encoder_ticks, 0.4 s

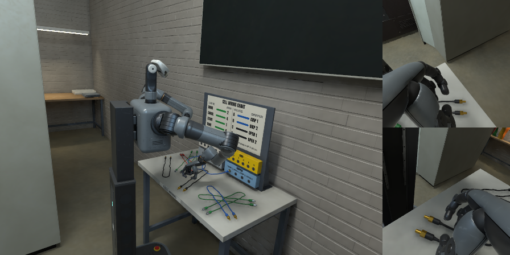R joints 67 46 -103 96 -59 52 106, 299 -29 71, -25 -19 -95, -52 86 -4, 13, tips 17 26 107, 26 67 109, 6 44 75, -13 40 67. L joints 83 94 -103 111 -91 96 41, 371 415 224, 23 44 -87, 97 -4 24, 8, tips 17 -29 107, 25 -63 108, 6 -44 75, -13 -41 67. Torso joints 745. Base. Camera -328 -1258 807, 43 86 -27, 90 -44 6
2814,2567,875,3145,1377,2636,3253,13,17,26,107,26,67,109,6,44,75,-13,40,67,2993,3120,877,3310,1017,3135,2511,8,17,-29,107,25,-63,108,6,-44,75,-13,-41,67,745,0,0,2048

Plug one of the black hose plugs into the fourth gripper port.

2802,2554,871,3125,1374,2630,3242,14,17,25,107,26,68,109,6,44,74,-13,41,66,2993,3120,877,3310,1017,3135,2511,8,18,-28,108,25,-64,108,6,-43,74,-13,-41,67,745,0,0,2048
